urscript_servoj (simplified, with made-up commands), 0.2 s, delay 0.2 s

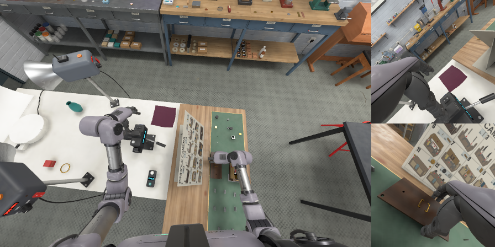R joints -16 10 97 48 -78 -88, 272 -222 32, 0 1 -100, 13 99 1, 72, tips 15 3 124, 24 90 125, 5 90 125, -11 40 65, -27 38 59. L joints 8 10 122 21 -94 -10, 480 270 319, 0 0 -100, -94 34 0, 96, tips 15 12 123, 26 -105 124, 5 -106 125, -16 -106 122, -40 -102 103. Torso joints 732. Base. Head -3 69. Camera 216 -3 939, 36 -2 -93, -5 -100 0
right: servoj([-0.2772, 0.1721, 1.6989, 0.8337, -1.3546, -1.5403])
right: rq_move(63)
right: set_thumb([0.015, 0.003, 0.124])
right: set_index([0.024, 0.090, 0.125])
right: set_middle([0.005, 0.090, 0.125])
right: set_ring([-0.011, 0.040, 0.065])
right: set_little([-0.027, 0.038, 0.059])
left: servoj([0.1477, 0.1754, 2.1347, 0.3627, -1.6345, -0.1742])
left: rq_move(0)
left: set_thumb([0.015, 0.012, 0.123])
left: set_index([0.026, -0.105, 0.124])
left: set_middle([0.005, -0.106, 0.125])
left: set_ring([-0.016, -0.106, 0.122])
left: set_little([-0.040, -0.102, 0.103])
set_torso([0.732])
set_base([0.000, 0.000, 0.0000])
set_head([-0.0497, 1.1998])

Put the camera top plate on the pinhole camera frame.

right: servoj([-0.3006, 0.1867, 1.7887, 0.8363, -1.3945, -1.4853])
right: rq_move(105)
right: set_thumb([0.016, 0.019, 0.124])
right: set_index([0.023, 0.082, 0.125])
right: set_middle([0.005, 0.081, 0.124])
right: set_ring([-0.011, 0.040, 0.060])
right: set_little([-0.027, 0.038, 0.055])
set_base([0.000, 0.000, -0.0001])
